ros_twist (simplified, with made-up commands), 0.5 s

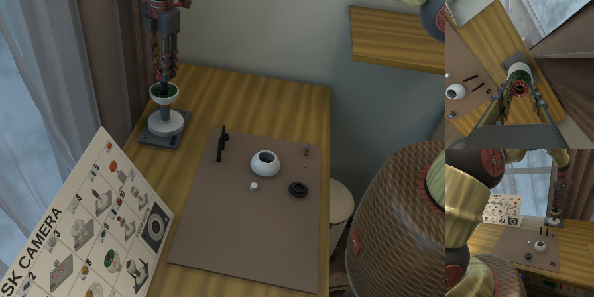R 700 -397 215, 1 0 -100, 78 -63 0, 35. Camera 541 537 829, -2 -72 -69, -100 -4 6

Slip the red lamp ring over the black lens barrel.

twist: {linear: {x: -0.002, y: -0.001, z: -0.019}, angular: {x: 0.00, y: 0.00, z: 0.00}}
gripper: {position: 0.025}
